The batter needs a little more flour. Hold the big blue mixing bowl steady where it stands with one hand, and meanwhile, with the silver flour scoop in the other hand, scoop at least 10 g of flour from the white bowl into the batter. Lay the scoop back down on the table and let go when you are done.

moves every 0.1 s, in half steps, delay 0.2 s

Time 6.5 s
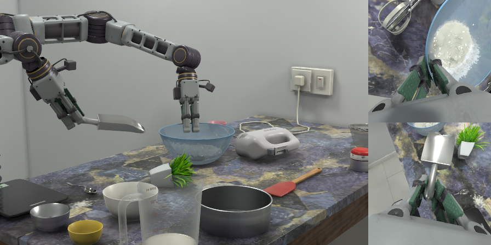C513 R428579605543584533514530406021e316540535 L506604679506593465517464408006e420527755

R504466489508546518500e518472512
R511466486509546516500e525472518
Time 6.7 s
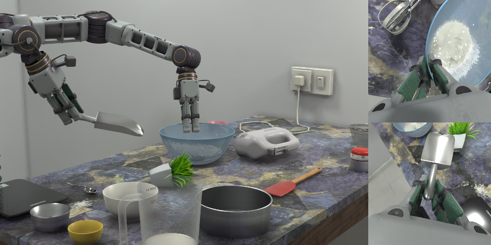C513 R427576604542586529494535406021e317538535 L506604679506593465517464408006e420527755

R518466483509546516500
R525466479509546516500
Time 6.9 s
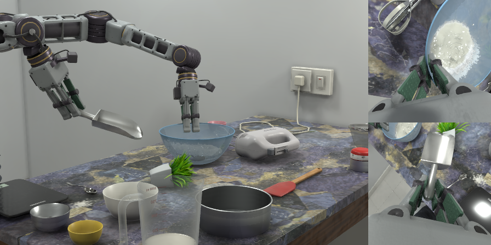C513 R428573602541588524475537410021e318534536 L506604679506593465517464408006e420527754

R532466474509546516500
R537468469509548516500
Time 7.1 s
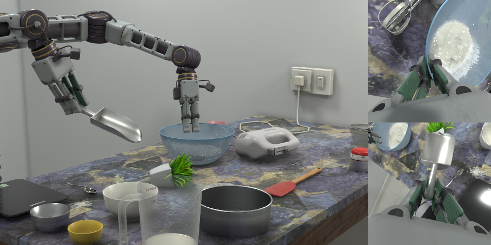C513 R431570600538590521457537418021e321531538 L506604679506593465517464408006e420527755

R541474462511548517500
R544478454513546515500
